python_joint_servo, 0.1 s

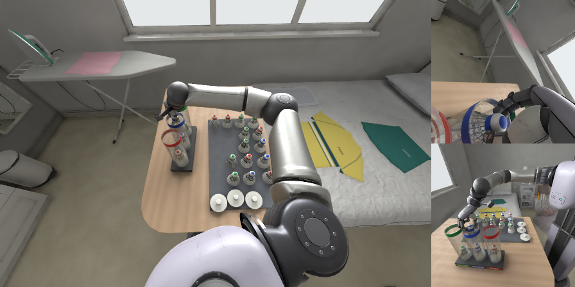R joints 92 33 88 93 63 63 -129, 585 -11 272, 1 0 -100, 96 28 1, 24, tips 13 18 105, 20 54 106, 5 56 106, -9 34 53. Torso joints 836. Base. Head -21 57. Camera 116 -26 735, 50 -19 -84, -36 -93 0
arm.servo_j([1.601, 0.573, 1.529, 1.616, 1.102, 1.093, -2.254])
arm.gripper.move(0.024)
arm.move_thumb(0.013, 0.018, 0.105)
arm.move_index(0.020, 0.054, 0.106)
arm.move_middle(0.005, 0.056, 0.106)
arm.move_ring(-0.009, 0.034, 0.053)
torso.move(0.836)
base.move(0.000, 0.000, 0.000)
head.move(-0.363, 1.003)

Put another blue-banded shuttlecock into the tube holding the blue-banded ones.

arm.servo_j([1.629, 0.591, 1.543, 1.616, 1.139, 1.112, -2.282])
arm.gripper.move(0.035)
arm.move_thumb(0.013, 0.010, 0.105)
arm.move_index(0.020, 0.064, 0.106)
arm.move_middle(0.005, 0.065, 0.106)
